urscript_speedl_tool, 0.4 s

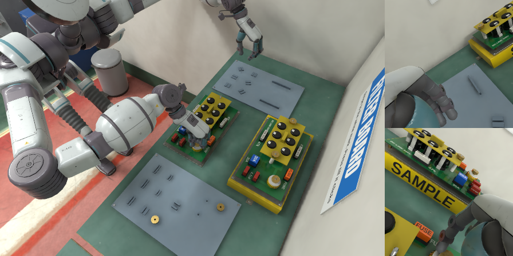R 34 852 544, 3 100 -2, 84 -4 -55, 0, tips 5 45 153, 39 70 154, 9 56 87. L 267 746 974, 1 100 -1, -84 1 54, 29, tips 22 -33 153, 34 -82 155, 9 -83 154. Base. Camera 1721, 1 81 58, 100 -2 0

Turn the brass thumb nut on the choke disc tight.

speedl(in_tool([0.000, 0.000, 0.000, 0.00, 0.00, 0.00]), a=5) # right
rq_move(255) # right
set_thumb([0.015, -0.009, 0.001]) # right
set_index([-0.004, 0.008, 0.001]) # right
set_middle([0.000, 0.000, 0.000]) # right
speedl(in_tool([0.000, 0.000, 0.000, 0.00, 0.00, 0.00]), a=5) # left
rq_move(192) # left
set_thumb([0.000, 0.000, 0.000]) # left
set_index([0.000, 0.000, 0.000]) # left
set_middle([0.000, 0.000, 0.000]) # left
set_base([0.000, 0.000, 0.000])
